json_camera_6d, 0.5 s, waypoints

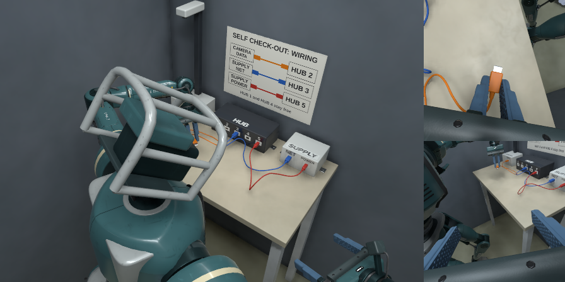R 242 249 779, -49 -22 84, 84 -36 40, 110. L -70 -8 1327, 15 94 32, -90 26 -34, 17. Base. Camera 1808, 3 -77 -64
{"right": {"position": [0.242, 0.249, 0.779], "rotation": [-0.217, -0.906, -0.363, 0.845, -0.361, 0.396], "gripper": 0.110}, "left": {"position": [-0.070, -0.008, 1.327], "rotation": [0.400, 0.234, -0.886, -0.904, 0.260, -0.339], "gripper": 0.017}, "base": [0.000, 0.000, 0.000]}

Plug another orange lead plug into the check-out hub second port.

{"right": {"position": [0.242, 0.249, 0.779], "rotation": [-0.217, -0.906, -0.363, 0.845, -0.361, 0.396], "gripper": 0.110}, "left": {"position": [-0.039, -0.025, 1.348], "rotation": [0.793, 0.020, -0.609, -0.522, 0.540, -0.661], "gripper": 0.000}, "base": [0.000, 0.000, 0.000]}
